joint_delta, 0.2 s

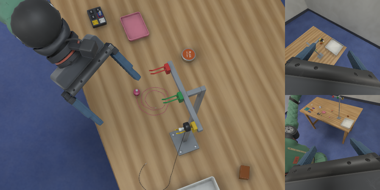R joints 86 33 -30 116 -65 91 -2, 544 -58 1441, 0 78 -63, 99 7 9, 110. L joints 66 101 -30 115 -87 73 7, 581 651 1365, 77 1 -64, -14 -97 -19, 104. Torso joints 626. Camera 797 347 2217, -18 36 -91, 85 52 3

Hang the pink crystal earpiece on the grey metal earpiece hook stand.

R501499499500499500501500 L514562417492573418406495
